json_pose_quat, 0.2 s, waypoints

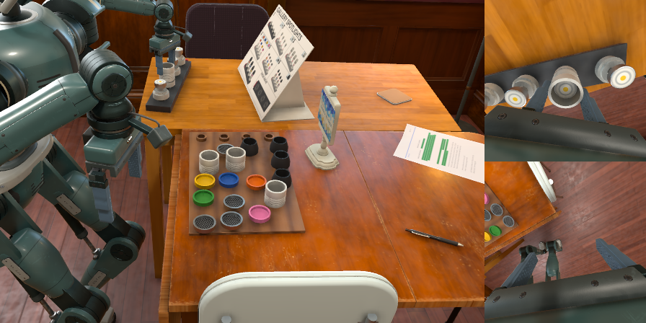R 399 -330 320, 1 0 -100, 0 -100 0, 110. L 149 604 92, -1 1 -100, -35 -94 0, 54. Base. Camera 693 -911 838, -13 80 -58, 98 20 5
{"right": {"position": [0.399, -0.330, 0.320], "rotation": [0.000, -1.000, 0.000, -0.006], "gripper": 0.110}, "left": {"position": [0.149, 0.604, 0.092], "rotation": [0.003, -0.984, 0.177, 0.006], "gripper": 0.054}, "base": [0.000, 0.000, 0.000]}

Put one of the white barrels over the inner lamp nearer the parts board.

{"right": {"position": [0.400, -0.330, 0.319], "rotation": [0.000, -1.000, 0.000, -0.005]}, "left": {"position": [0.155, 0.601, 0.089], "rotation": [0.005, -0.912, 0.409, 0.001], "gripper": 0.045}}
